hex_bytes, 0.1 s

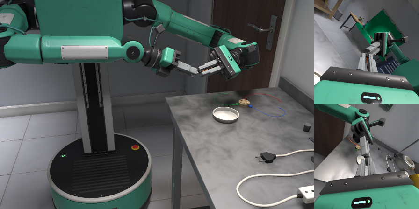R 110 377 890, 90 41 15, 39 -58 -72, 10. L 147 382 906, -85 9 -52, -46 -62 63, 9. Camera 1369, 0 49 87, 100 0 0

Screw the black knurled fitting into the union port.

800800800800800800FF0800800800800800800F12
